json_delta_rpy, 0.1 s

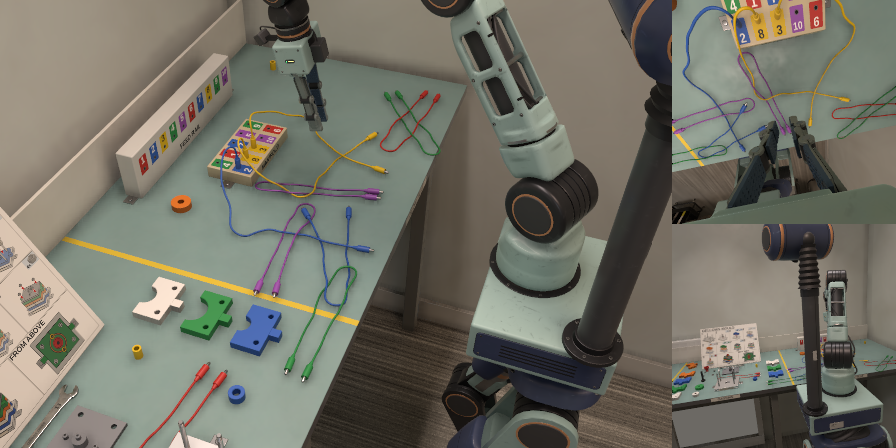R 501 -190 1098, -20 -5 -98, 7 -100 3, 22. Base. Camera 25 926 1928, 27 -68 -68, -93 -36 0

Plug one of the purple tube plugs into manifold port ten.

{"arm": {"position": {"x": -16.6, "y": -0.9, "z": -14.1}, "rotation": {"roll": -0.5, "pitch": 6.5, "yaw": 1.0}, "grip": 0.35}}
